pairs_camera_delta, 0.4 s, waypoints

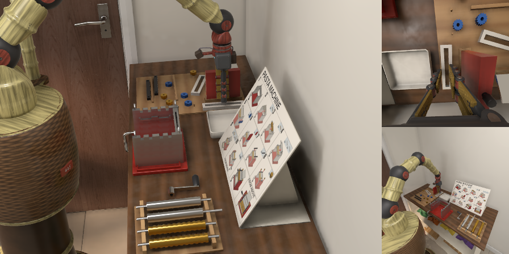R 115 -113 2017, 5 85 53, -6 -52 85, 20. Base. Camera 1026, -5 -85 -52

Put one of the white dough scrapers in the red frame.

position x=+0 y=-4 z=+3 rotation rx=+0.0 ry=+0.0 rz=+0.1 | base forward=+0 left=+0 turn_left=+0.0
